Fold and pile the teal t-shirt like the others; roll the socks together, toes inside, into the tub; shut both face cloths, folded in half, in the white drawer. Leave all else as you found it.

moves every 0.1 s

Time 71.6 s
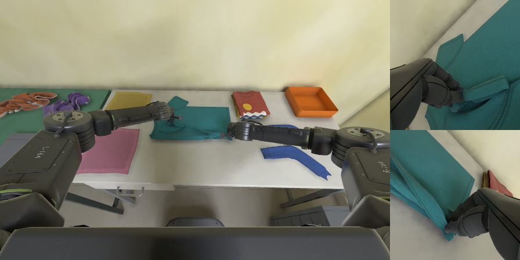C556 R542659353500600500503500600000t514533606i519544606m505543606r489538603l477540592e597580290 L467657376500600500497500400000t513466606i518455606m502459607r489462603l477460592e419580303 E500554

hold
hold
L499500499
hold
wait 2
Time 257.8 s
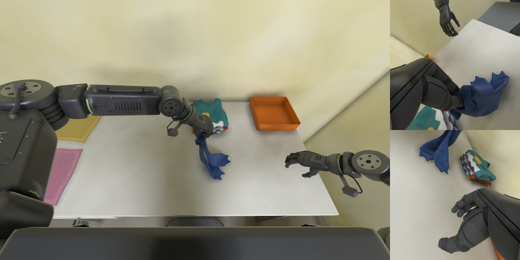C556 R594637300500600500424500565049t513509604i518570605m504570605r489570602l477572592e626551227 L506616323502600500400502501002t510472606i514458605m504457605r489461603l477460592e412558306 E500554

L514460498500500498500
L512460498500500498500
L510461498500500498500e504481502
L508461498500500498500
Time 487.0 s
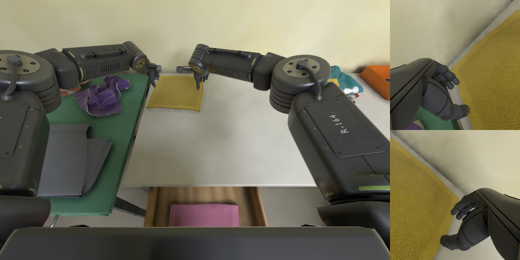C556 R502610393500600503508497600039t512514604i517565605m503565605r489565602l477567592e551551313 L451610398501600503492503400039t513486604i518435605m503435605r490435602l477433592e417546307 E500554

hold
R501500499 L501500499
R501502500 L501502499
R500505501 L501504500
R499506501499500500500 L501506501
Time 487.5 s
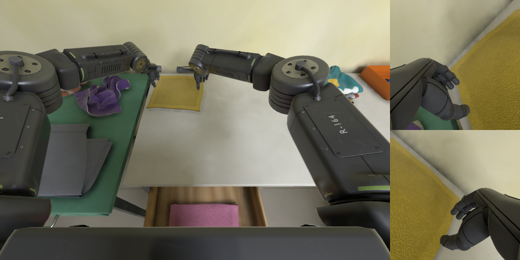C556 R503610393500600503508497600039t512514604i517565605m503565605r489565602l477567592e551552313 L451610398501600503492503400039t513486604i518435605m503435605r490435602l477433592e418547308 E500554

R499508501 L501507502499500500500
R500509502 L501509502
R500510502499500501500 L501510502
R500511502 L501512501
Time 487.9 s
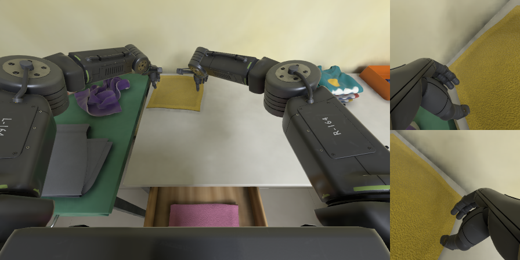C556 R502613394500600502508498600039t512514604i517565605m503565605r489565602l477567592e549554313 L452613399501600502492502400039t513486604i518435605m503435605r490435602l477433592e419549308 E500554

R499512501 L501512501
R500512500 L501512500500500501500
R501512499500500500500 L501511499
R501512498 L501511499
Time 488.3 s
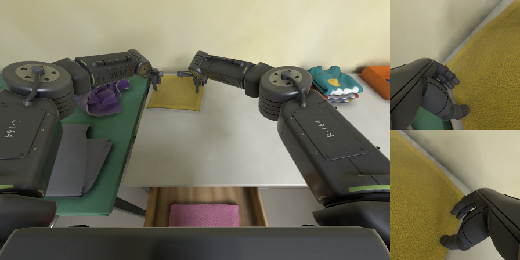C556 R502617395500600501508499600039t512514604i517565605m503565605r489565602l477567592e547557312 L452618400500600502492502400039t513486604i518435605m503435605r490435602l477433592e421552309 E500554

R501511498 L501510498500500500500
R501509498 L500509498
R501508498 L500507498
R500506498 L500505498
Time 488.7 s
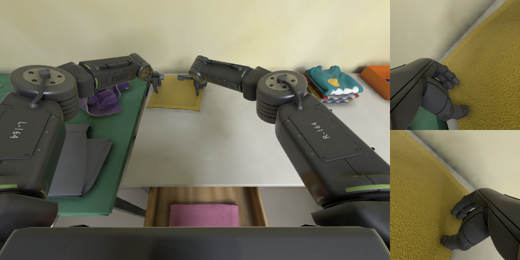C556 R502621395500600501508499600039t512514604i517565605m503565605r489565602l477567592e546559312 L452621400500600502492502400039t513486604i518435605m503435605r490435602l477433592e422554309 E500554

hold
hold
Rm500501501
Lt500501500
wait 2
Rt500505500i500495500m500495500r500495500l500496500 Lt500495500i500505500m500505500r500505500l500504500
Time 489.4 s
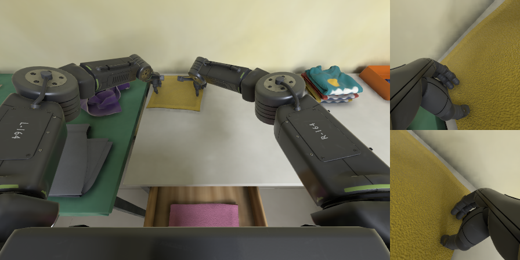C556 R502622395500600501508499600038t512514604i517565605m503565605r489565602l477567592e545560313 L452622400500600502492502400038t513486604i518435605m503435605r490435602l477433592e422555310 E500554

hold
Rm500495500r500495500l500496500 Ll500504500
Rt501505500i500495500m500495500r500495500l500496500 Lt500496500i500505500m500504500r500505500l500504500
Ri500495500m500495500r500495500l500495500 Lt500496500i500505500m500504500r500505500l500504500
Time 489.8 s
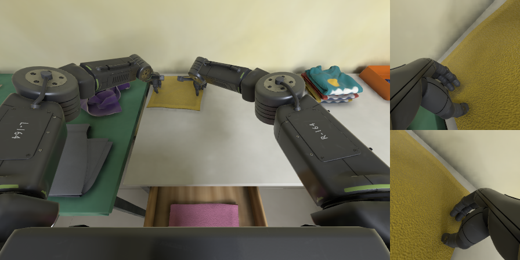C556 R502622395500600501508499600030t512517605i517560605m503560605r489560602l477562592e545560313 L452622400500600502492502400030t513482604i518440605m503440605r490440602l477437592e422555310 E500554

Rt500504500i500495500m500495500r500495500 Lt500496500m500504500l500505500
Rt500505500i500495500m500495500r500495500l500495500 Lt500495500i500505500m500504500r500505500l500505500
Rt500505500i500495500m500495500r500495500l500495500 Lt500495500i500505500m500504500r500504500l500505500
Rt500505500i500494500m500495500r500495500l500494500 Lt500495500i500505500m500504500r500505500l500506500
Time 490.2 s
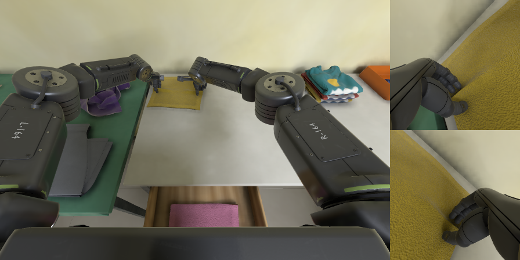C556 R502622395500600501508499600021t512521605i517555606m503554605r489553602l476556592e545560313 L452621400500600502492502400022t512479605i518445605m503444605r490446602l476443592e422555310 E500554

Rt500505500i500494500m500495500r500495500l500494500 Lt500495500i500506500m500504500r500505500l500506500
Rt500506500i500494500m500495500r500495500l500494500 Lt500495500i500506500m500504501r500505500l500506500
Rt500506500i500494500m500495500r500495500l500494500 Lt500494500i500506500m500504501r500505500l501506500
Rt500506499i500494499m500495500r500494500l501494500 Lt500494499i500506499m500505500r500505500l501506500
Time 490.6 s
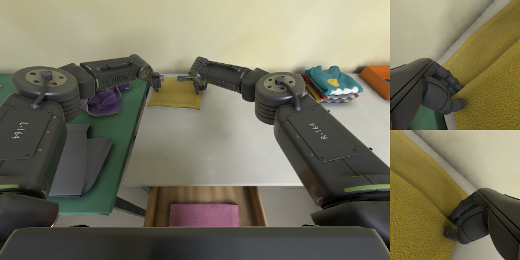C556 R502621395500600501508499600010t512526605i517549606m503548605r489547602l476549592e545560313 L452621400500600502492502400012t512474605i518451606m503449606r490452602l476451592e422555310 E500554

Rt500507499i500493499m500495500r500494500l501494500 Lt500494500i500507500m500506500r500505500l500506500
Rt500507499i500494499m500495500r500494500l501494500 Lt500494500i500506500m500506500r500505500l500506500
Ri500494499m500495500r500494500l500494500 Lt500494500i500506499m500505500r500505500l500506500
Rt501502499i500494498m500494499 Lt500492499i500507498m500506499r500505500
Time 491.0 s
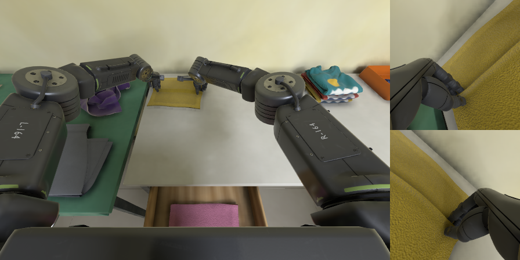C556 R502621395500600501508499600004t512528605i517545606m503545606r489541603l477542592e545560313 L452621400500600502492502400004t512472606i518456606m503454606r490457602l476458592e422555310 E500554

Rt501505499i500497499m500498499 Lt500495499i499504499m500507499r500505500
Rt501513496i500494498m500497498 Lm500507499
Rt502520494i499491497m500496498 Lt501489497i499506498m500503498
Rt503524491i499489495m500494497 Lt502481494i499510496m501504497
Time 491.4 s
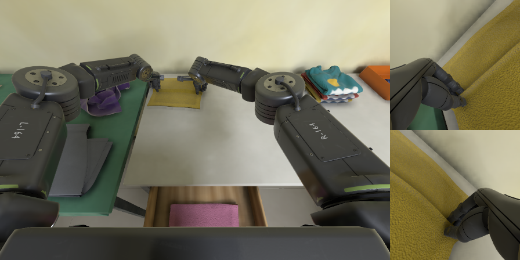C556 R501621395500600501508499600003t512528605i518544606m503543605r489538603l477539592e545560313 L452621400500600502492502400003t512473606i518456606m503457607r489461603l477460592e422555310 E500554

Lt502474491i499514495m501506496
Ri499489495 Lt502474490i498514494
hold
Lr500501499
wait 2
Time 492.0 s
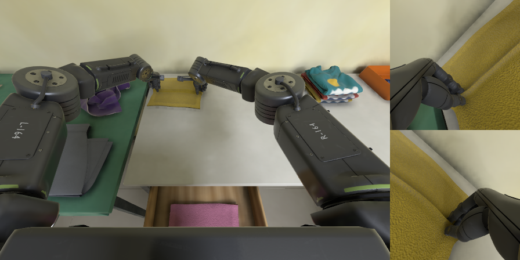C556 R502621395500600501508499600002t512529605i518544606m502543605r489538603l477539592e545560313 L452621400500600502492502400002t512471606i518458605m503456606r489461603l477460592e422555310 E500554

R502500499 L500500499
R502495499e498494500 L500496499e503495501
R502488499e497486500 L500488499e503487501
R501478499e496478500 L501478499e503478501
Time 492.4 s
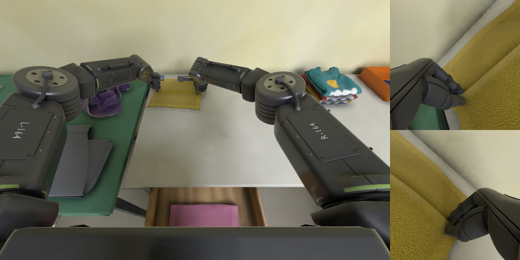C556 R502622395500600501508499600002t512529605i518544606m502543605r489538603l477539592e545561312 L452622400500600502492502400001t512471606i518458605m503456607r489461603l477460592e422556309 E500554

R501469498e497473500 L501469498e502473501
R501463498e498469500 L501462497e501469500
R501463498e498469500 L500463497e501469500
R501465498e497470500 L500465498e502470501
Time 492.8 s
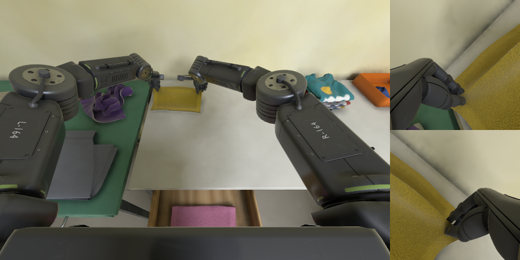C556 R502621395500600501508499600002t512529605i518544606m502543605r489538603l477539592e546559312 L452621400500600502492502400001t512471606i518458605m503456607r489461603l477460592e422554309 E500554

R501468498e497471500 L500468498e503472501
R501469498e497472500 L501468499e503472501
R501470498e497473500 L501469498e503473501
R501471498e497474500 L501471498e503474501
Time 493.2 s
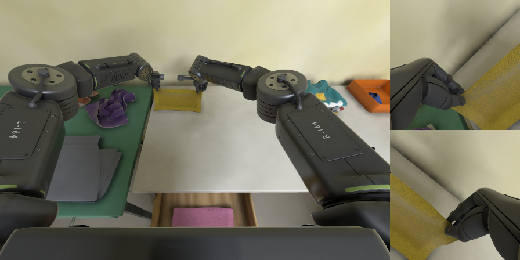C556 R502621395500600501508499600002t512529605i518544606m502543605r489538603l477539592e546560312 L452620400500600502492502400001t512471606i518458605m503456607r489461603l477460592e422555309 E500554

R501474498e496477500 L501474498e503478501
R501474498e496477499 L501474498e504478501
R501476498e495478499 L501476498e504478501
R501481498e495482499 L500481498e505482501
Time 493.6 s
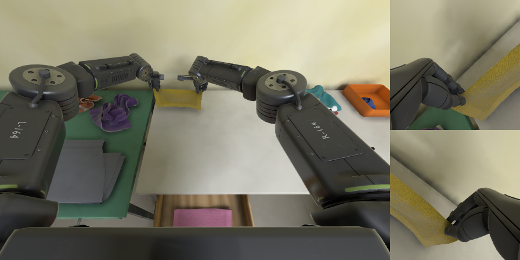C556 R502621395500600501508499600002t512529605i518544606m502543605r489538603l477539592e546560312 L452621400500600502492502400001t512471606i518458605m503456607r489461603l477460592e422555309 E500554

hold
R501495498
hold
hold
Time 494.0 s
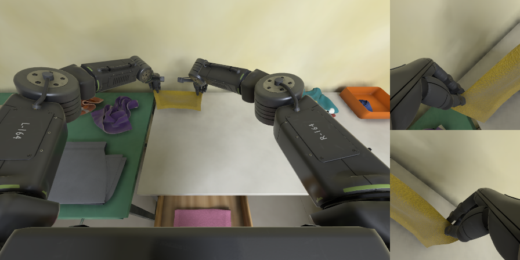C556 R502623395500600501508499600002t512529605i518544606m502543605r489538603l477539592e545561312 L452623400500600502492502400001t512471606i518458605m503456607r489461603l477460592e422555309 E500554

hold
hold
hold
hold
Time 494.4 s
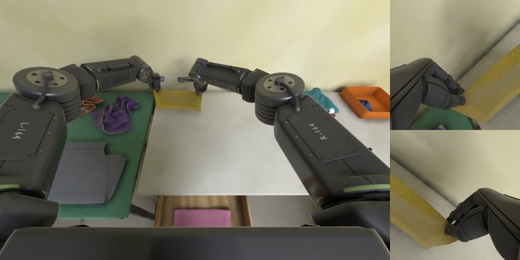C556 R502623395500600501508499600002t512529605i518544606m502543605r489538603l477539592e545560312 L452623400500600502492502400001t512471606i518458605m503456607r489461603l477460592e422555309 E500554

hold
hold
B494499500
B485499500
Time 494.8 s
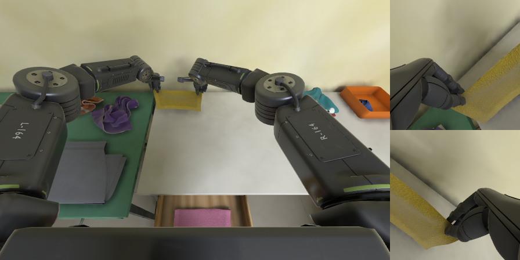C556 R502623394500600501508499600002t512529605i518544606m502543605r489538603l477539592e546560311 L452623399500600501492501400001t512471606i518458605m503456607r489461603l477460592e422555309 E500554

B474498500
B463496500
B453495500
B445494500
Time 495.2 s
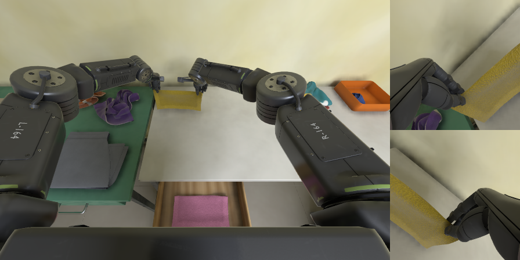C556 R502623394500600501508499600002t512529605i518544606m502543605r489538603l477539592e546560311 L452623399500600502492502400001t512471606i518458605m503456607r489461603l477460592e422554308 E500554

B439494500
L501499498 B435494500
B432494499
B430493499
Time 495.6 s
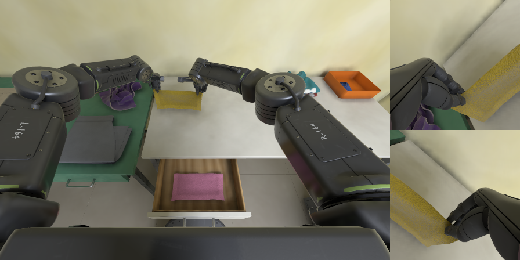C556 R502623395500600501508499600002t512529605i518544606m502543605r489538603l477539592e545560315 L452623400500600502492502400001t512471606i518458605m503456607r489461603l477460592e422555312 E500554

B430493500
B433493500
B438494500
B444494500
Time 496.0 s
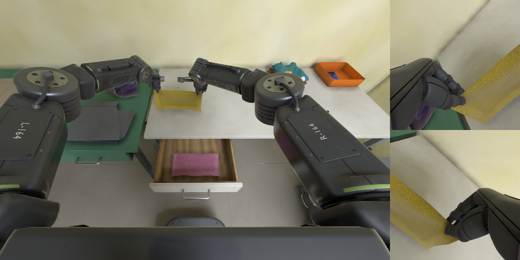C556 R502622395500600501508499600002t512529605i518544606m502543605r489538603l477539592e545561316 L452622400500600502492502400001t512471606i518458605m503456607r489461603l477460592e422555313 E500554

B451495500
B460496500
B471497500
B482498500
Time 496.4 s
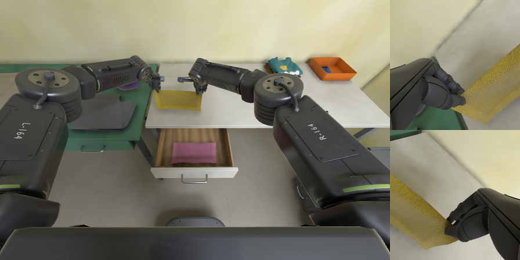C556 R502622396500600501508499600002t512529605i518544606m502543605r489538603l477539592e545561314 L452622401500600502492502400001t512471606i518458605m503456607r489461603l477460592e422556312 E500554

B492499500
hold
hold
hold
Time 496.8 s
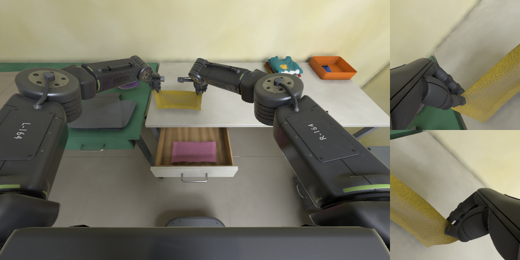C556 R502623395500600501508499600002t512529605i518544606m502543605r489538603l477539592e545561311 L452623400500600502492502400001t512471606i518458605m503456607r489461603l477460592e423555309 E500554

hold
hold
hold
hold
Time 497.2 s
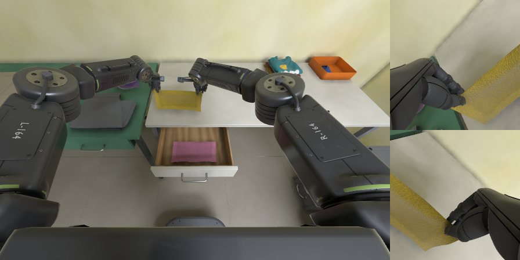C556 R502623395500600501508499600002t512529605i518544606m502543605r489538603l477539592e546560312 L452622400500600502492502400001t512471606i518458605m503456607r489461603l477460592e422555309 E500554

hold
hold
hold
hold
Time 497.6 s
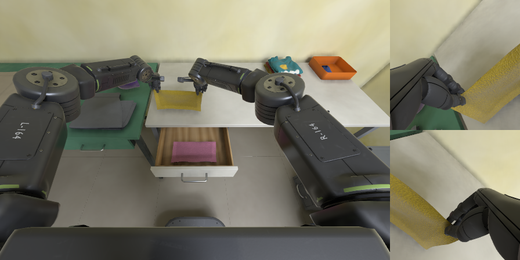C556 R502623395500600501508499600002t512529605i518544606m502543605r489538603l477539592e545560312 L452623400500600502492502400001t512471606i518458605m503456607r489461603l477460592e422555309 E500554

hold
hold
hold
hold
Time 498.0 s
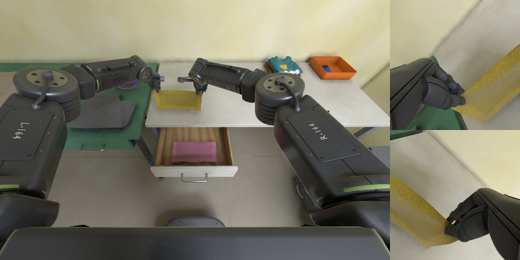C556 R502623395500600501508499600002t512529605i518544606m502543605r489538603l477539592e546560312 L452623400500600502492502400001t512471606i518458605m503456607r489461603l477460592e422555309 E500554

hold
hold
hold
hold
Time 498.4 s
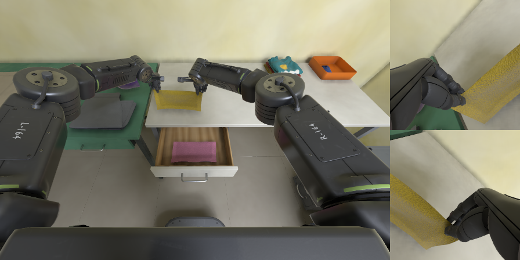C556 R502623395500600501508499600002t512529605i518544606m502543605r489538603l477539592e545560312 L452623400500600502492502400001t512471606i518458605m503456607r489461603l477460592e422555309 E500554

hold
hold
hold
hold
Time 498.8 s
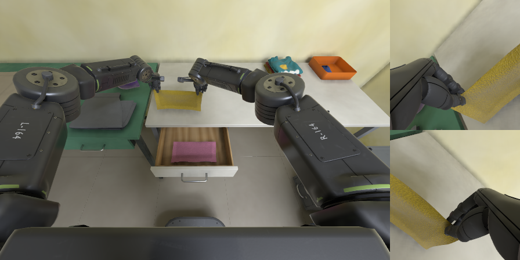C556 R502623395500600501508499600002t512529605i518544606m502543605r489538603l477539592e545560312 L452623400500600502492502400001t512471606i518458605m503456607r489461603l477460592e422555309 E500554

hold
hold
hold
hold
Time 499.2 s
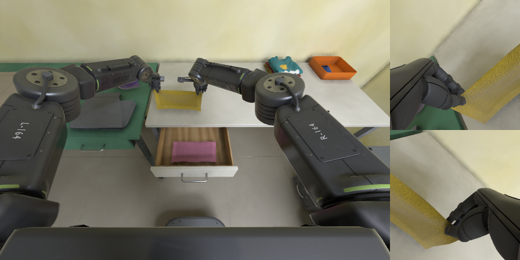C556 R502623395500600501508499600002t512529605i518544606m502543605r489538603l477539592e545560312 L452623400500600502492502400001t512471606i518458605m503456607r489461603l477460592e422555309 E500554

hold
hold
hold
hold
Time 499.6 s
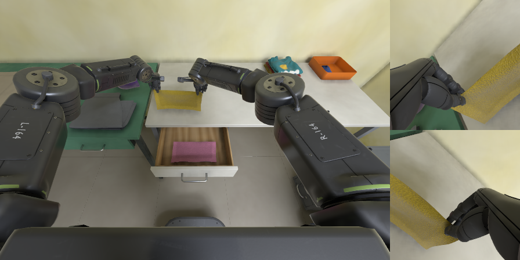C556 R502623395500600501508499600002t512529605i518544606m502543605r489538603l477539592e545560312 L452623400500600502492502400001t512471606i518458605m503456607r489461603l477460592e422555309 E500554

hold
hold
hold
hold
hold
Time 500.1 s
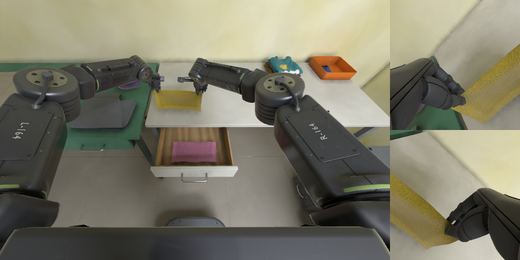C556 R502623395500600501508499600002t512529605i518544606m502543605r489538603l477539592e545560312 L452623400500600502492502400001t512471606i518458605m503456607r489461603l477460592e422555309 E500554

hold
hold
hold
R505499490501500500500 L504499489501500500500
R508499483502500500500 L508499480
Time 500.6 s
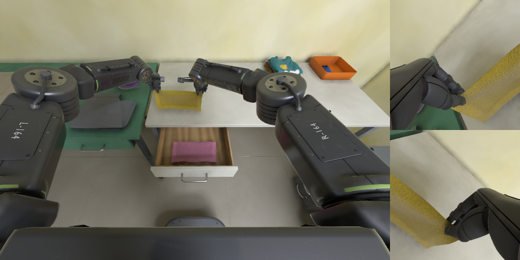C556 R502623394500600502508498600002t512529605i518544606m502543605r489538603l477539592e546560312 L452623398500600502492502400001t512471606i518458605m503456607r489461603l477460592e422555309 E500554

R511499475503499500500 L511499472502500500500
R512499472503499500500 L512498469503499500500
R513499471502499500500 L512499468
R513500471502499500500 L512500468502498500500
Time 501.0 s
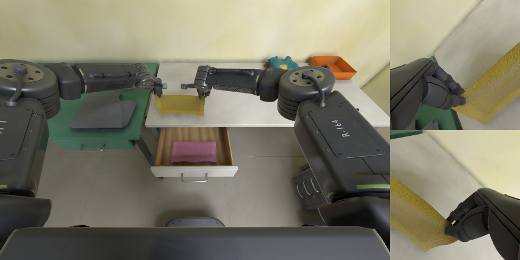C556 R506623386500600505507495600002t512529605i518544606m502543606r489538603l477539592e558557312 L456623389500600505493505400001t512471606i518458605m503456607r489461603l477460592e415550307 E500554

R513501471502498499500e527492497 L512500468502499499500e488493495
R512500470502498499500e526492496 L512501467502499500500e488494494
R512500470502498500500e524492495 L511501467502499500500e489495494
R512501469502499500500 L511501466502498500500
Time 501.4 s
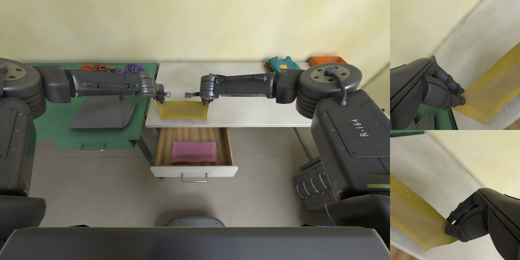C556 R510623376500600508505492600002t512529605i518544606m502544606r489538603l477539592e567554311 L459623379500600508494508400002t512471606i518458605m503456607r489461603l477460592e410547304 E500554

R512501469502499500500 L511501467502498500500
R512501469502499500500 L512501466502499499500
R512502468 L511501466502499499500
R511502468501498500500 L511502465502499500500e493503496
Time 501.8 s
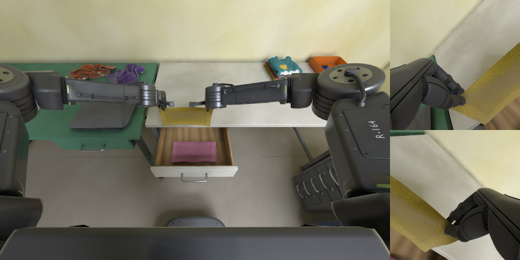C556 R513624367500599511504489599002t512529605i518544606m502544606r489538603l477539592e575553309 L463624368501599511496511401002t512471606i518458605m503455607r489461603l477460592e406548302 E500554

R511504467501498500500 L511503465502498500500e495502497
R511505466502498500500e517500493 L511505463
R511507465502499500500 L511507462502499500500
R511508464502499500500 L511508462502499500500
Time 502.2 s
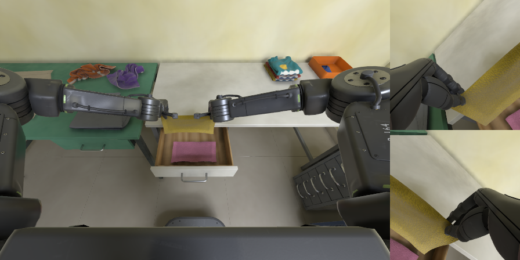C556 R516625357500599513502487599002t512529605i518544606m502544606r489538603l477539592e582553306 L466625358500599513498513401002t512471606i518458605m503455607r489461603l477460592e404549301 E500554

R511510464502499500500 L511510462502499500500
R511511465 L510511463502499500500
R510512467501499499500 L509512465501499500500e502513501
R508513469501499499500 L508513467501499500500e504513502
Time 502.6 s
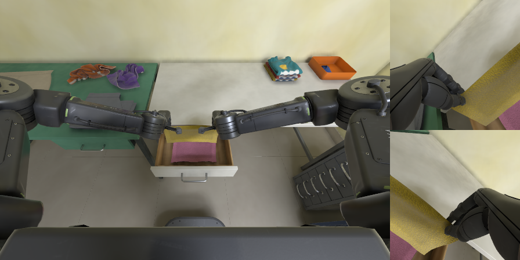C556 R520629345500599515501485599002t512529605i518544606m502544606r489538603l477539592e587556304 L469629345500599515499515401002t512471606i518458605m503455607r489461603l477460592e403553301 E500554

R506514472 L507514470e506512503
R505514475 L505515473
R504515477e501510498 L503515477
R503516479e502511498 L502516479
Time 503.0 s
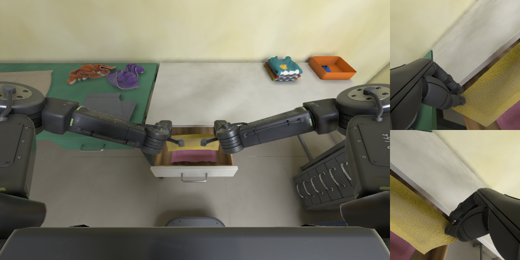C556 R521634337500599516501484599002t512529605i518544606m502544606r489538603l477539592e589560302 L471634337500599516499516401002t512471606i518458605m503455607r489461603l477460592e404557301 E500554

R502519480499500500500e499512499 L502518480499500500500
R502520480e499513499 L502520481
R501521482498499500500 L502521482498500500500
R502522484 L501522484
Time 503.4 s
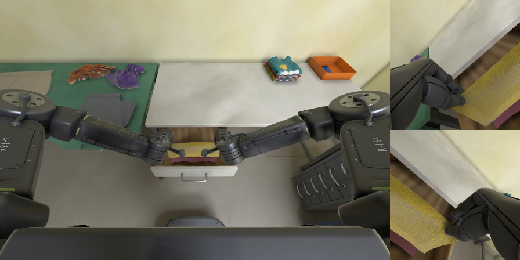C556 R522641331500599514500486599002t512529605i518544606m502544606r489538603l477539592e589564302 L472641331500599514499514401002t512471606i518458605m503455607r489461603l477460592e406562302 E500554

R501522487498500500500 L501522486
R501523489 L500523489499500500500
R501522492 L500522492498500500500e506512501
R500522495499500500500 L500522495
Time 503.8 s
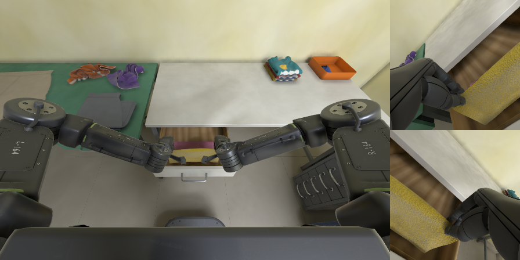C556 R522648328500599513500487599002t512529605i518544606m502544606r489538603l477539592e588569301 L472648328500599512499512401002t512471606i518458605m503455607r489461603l477460592e407568301 E500554

R500521498e495511500 L500520499
R500520501498500500500e494509501 L500520501499500500500
R500520502e494508501 L500520502
R500519503e494510500 L500519503499500500500
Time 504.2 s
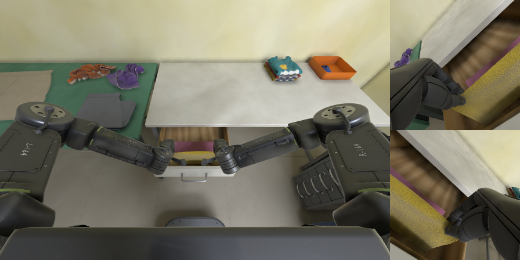C556 R522655328500599511500489599002t512529605i518544606m502544606r489538603l477539592e586573301 L472655328500599511499511401002t512471606i518458605m503455607r489461603l477460592e409571302 E500554

R500518504e494509500 L500518504499500500500
R501517505499500500500e495508500 L500517505
R501516508e494507501 L500516507
R500515510e494506501 L500516510499500500500e503512498
